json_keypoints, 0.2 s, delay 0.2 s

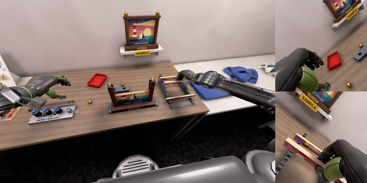R 534 -375 122, 34 1 -94, 94 3 34, 7, tips 16 35 124, 22 57 126, 4 57 125, -13 57 122, -28 54 109. L 458 290 223, 41 -10 -91, -88 21 -42, 49, tips 14 -15 124, 20 -78 126, 4 -79 125, -12 -79 122, -28 -81 109. Base. Camera 100 -13 553, 66 -10 -74, -15 -99 0
{"right": {"points": [493.4, -376.3, 235.1, 521.0, -375.4, 117.6, 546.6, -374.5, 126.8], "thumb": [15.7, 35.0, 124.0], "index": [21.5, 57.2, 125.9], "middle": [4.3, 57.2, 124.9], "ring": [-12.7, 56.8, 121.5], "little": [-27.9, 53.6, 109.2]}, "left": {"points": [408.5, 302.1, 331.8, 427.8, 297.5, 208.6, 488.2, 283.0, 237.6], "thumb": [14.5, -14.9, 124.1], "index": [20.5, -78.1, 125.6], "middle": [3.8, -78.8, 124.9], "ring": [-12.4, -78.9, 121.7], "little": [-28.0, -81.3, 108.8]}, "base": [0.0, 0.0, 0.000]}

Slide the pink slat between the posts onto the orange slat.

{"right": {"points": [493.9, -340.4, 305.4, 511.9, -339.5, 186.4, 531.4, -338.4, 191.0], "thumb": [16.2, 49.8, 118.7], "index": [20.5, 48.3, 122.8], "middle": [4.5, 53.9, 123.3], "ring": [-12.5, 55.7, 120.9], "little": [-27.9, 53.4, 109.2]}, "left": {"points": [408.4, 302.4, 331.8, 427.6, 297.7, 208.6, 488.1, 283.1, 237.7], "thumb": [14.6, -14.7, 124.1], "index": [20.5, -78.0, 125.6], "middle": [3.9, -78.8, 124.9], "ring": [-12.4, -78.6, 121.7], "little": [-27.9, -81.3, 108.7]}}
